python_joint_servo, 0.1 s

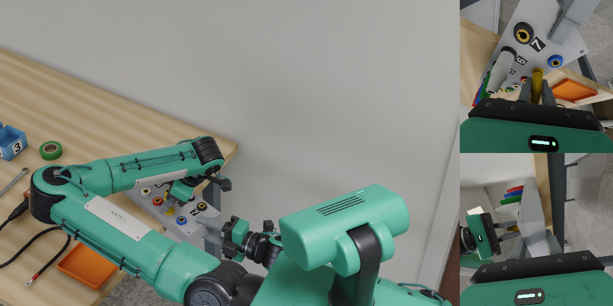R joints 52 -19 -89 66 -5 5 -34, 418 473 21, 1 100 0, 0 0 -100, 40. L joints -28 99 18 120 71 -99 137, 411 566 72, -11 49 -87, -98 -21 0, 21. Torso joints 523. Camera -701 -144 1438, 66 32 -68, 43 -90 0
right.servo_j([0.911, -0.324, -1.556, 1.146, -0.084, 0.092, -0.585])
right.gripper.move(0.040)
left.servo_j([-0.486, 1.728, 0.316, 2.098, 1.242, -1.735, 2.383])
left.gripper.move(0.021)
torso.move(0.523)

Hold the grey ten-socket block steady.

right.servo_j([0.906, -0.325, -1.549, 1.149, -0.088, 0.090, -0.591])
right.gripper.move(0.030)
left.servo_j([-0.374, 1.555, 0.290, 2.170, 1.062, -1.778, 2.093])
left.gripper.move(0.000)
